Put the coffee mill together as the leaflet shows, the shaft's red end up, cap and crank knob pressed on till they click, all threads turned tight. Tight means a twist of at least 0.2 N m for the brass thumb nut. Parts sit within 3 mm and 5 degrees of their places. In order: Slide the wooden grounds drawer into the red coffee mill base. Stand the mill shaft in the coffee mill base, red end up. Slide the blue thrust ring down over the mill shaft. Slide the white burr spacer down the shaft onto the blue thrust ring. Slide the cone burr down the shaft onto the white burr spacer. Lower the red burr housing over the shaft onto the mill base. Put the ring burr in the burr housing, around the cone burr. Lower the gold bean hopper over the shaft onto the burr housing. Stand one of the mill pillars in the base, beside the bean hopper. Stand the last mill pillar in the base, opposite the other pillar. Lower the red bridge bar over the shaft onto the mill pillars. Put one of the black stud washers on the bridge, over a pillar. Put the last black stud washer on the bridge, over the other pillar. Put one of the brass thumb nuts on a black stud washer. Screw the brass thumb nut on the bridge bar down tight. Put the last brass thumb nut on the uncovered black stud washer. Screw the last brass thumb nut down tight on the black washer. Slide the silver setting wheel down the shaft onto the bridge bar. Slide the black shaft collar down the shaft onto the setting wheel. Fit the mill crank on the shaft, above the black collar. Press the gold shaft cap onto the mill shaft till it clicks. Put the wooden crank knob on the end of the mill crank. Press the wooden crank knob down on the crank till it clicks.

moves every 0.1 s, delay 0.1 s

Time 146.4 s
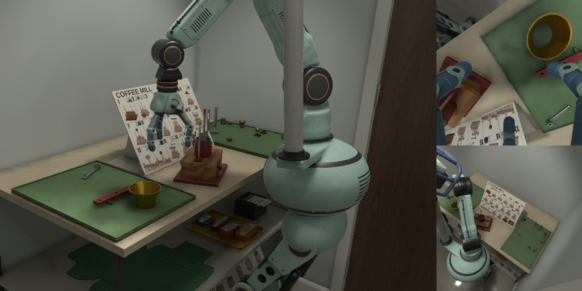C519 R464600541500600500400500506106t500439647i552531647m447530647e520482569

R480529465499497501500
R483529471
R488526479
R493521487
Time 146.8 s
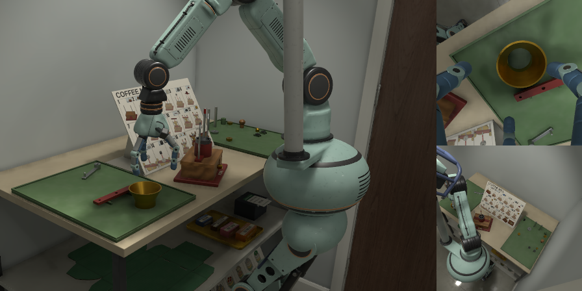C519 R456612527500600500400500503106t500439647i552531647m447530647e510493560

R497515495500499500500
R499508499
hold
hold
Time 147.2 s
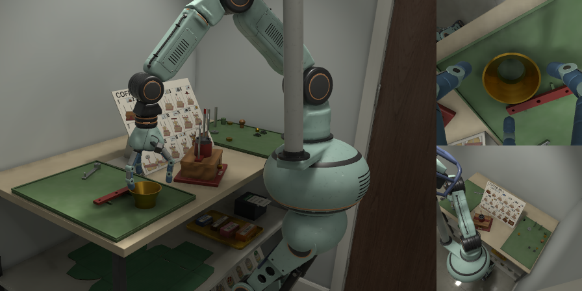C519 R455618524500600500400500502106t500439647i552531647m447530647e507496558

hold
R500510500
R500520500
R499527501
